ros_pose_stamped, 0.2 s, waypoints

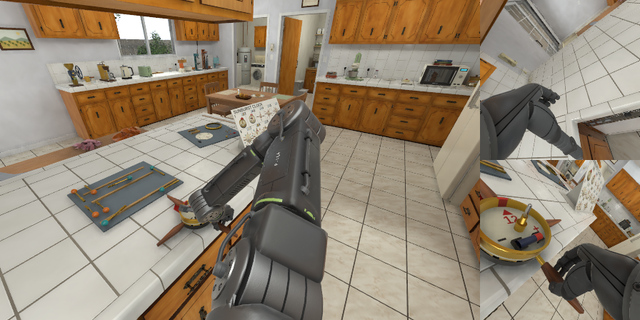R 247 -548 34, 1 1 -100, -15 -99 -1, 18, tips 13 24 104, 20 56 105, 5 54 105, -8 33 49, -17 32 46. L 472 199 343, 0 0 -100, -100 0 0, 81, tips 13 10 103, 18 -89 104, 3 -90 105, -11 -90 102, -24 -88 86. Base. Head -77 30. Camera 72 -90 571, 19 -84 -50, -98 -22 0
right_pose: {position: {x: 0.2474, y: -0.5485, z: 0.0338}, orientation: {x: -0.997, y: 0.074, z: -0.005, w: 0.003}}
right_gripper: {position: 0.0181}
right_thumb: {thumb_x: 0.0129, thumb_y: 0.0244, thumb_z: 0.1040}
right_index: {index_x: 0.0198, index_y: 0.0562, index_z: 0.1049}
right_middle: {middle_x: 0.0051, middle_y: 0.0539, middle_z: 0.1053}
right_ring: {ring_x: -0.0077, ring_y: 0.0331, ring_z: 0.0494}
right_little: {little_x: -0.0170, little_y: 0.0325, little_z: 0.0455}
left_pose: {position: {x: 0.4715, y: 0.1995, z: 0.3431}, orientation: {x: 0.708, y: -0.707, z: -0.001, w: 0.001}}
left_gripper: {position: 0.0806}
left_thumb: {thumb_x: 0.0127, thumb_y: 0.0104, thumb_z: 0.1033}
left_index: {index_x: 0.0177, index_y: -0.0890, index_z: 0.1043}
left_middle: {middle_x: 0.0033, middle_y: -0.0895, middle_z: 0.1052}
left_ring: {ring_x: -0.0105, ring_y: -0.0901, ring_z: 0.1021}
left_little: {little_x: -0.0236, little_y: -0.0879, little_z: 0.0857}
base: {forward: 0.0000, left: 0.0000, turn_left: 0.000}
head: {pan: -1.347, tilt: 0.522}

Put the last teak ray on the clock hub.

right_pose: {position: {x: 0.2537, y: -0.5502, z: 0.0339}, orientation: {x: -0.997, y: 0.074, z: -0.006, w: 0.003}}
right_gripper: {position: 0.0034}
right_thumb: {thumb_x: 0.0144, thumb_y: 0.0405, thumb_z: 0.0986}
right_index: {index_x: 0.0188, index_y: 0.0487, index_z: 0.1029}
right_middle: {middle_x: 0.0045, middle_y: 0.0445, middle_z: 0.1021}
right_ring: {ring_x: -0.0078, ring_y: 0.0332, ring_z: 0.0489}
right_little: {little_x: -0.0166, little_y: 0.0324, little_z: 0.0457}
left_pose: {position: {x: 0.4714, y: 0.1996, z: 0.3431}, orientation: {x: 0.708, y: -0.707, z: 0.000, w: 0.001}}
base: {forward: -0.0001, left: 0.0000, turn_left: 0.000}
head: {pan: -1.346, tilt: 0.522}
